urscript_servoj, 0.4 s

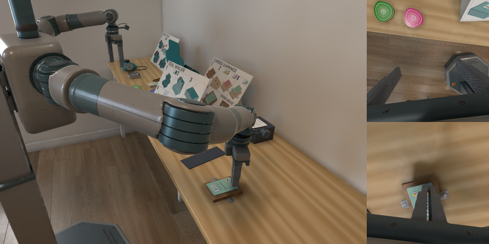R joints 94 77 -113 101 -93 71 -117, 500 -547 42, 0 0 -100, -61 -79 0, 5. L joints 106 69 -96 105 98 -97 36, 539 459 256, 0 0 -100, 0 -100 0, 128. Torso joints 765. Base. Camera -85 -1013 665, 54 70 -46, 79 -61 0
servoj([1.6365, 1.3452, -1.9758, 1.7701, -1.6227, 1.2316, -2.0495]) # right
rq_move(246) # right
servoj([1.8547, 1.2069, -1.6761, 1.8296, 1.7102, -1.6983, 0.6267]) # left
rq_move(0) # left
set_torso([0.765])
set_base([0.000, 0.000, 0.0000])

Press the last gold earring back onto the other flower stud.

servoj([1.6211, 1.3401, -1.9795, 1.7639, -1.6279, 1.2136, -2.0485]) # right
rq_move(255) # right
set_base([0.000, 0.000, 0.0002])
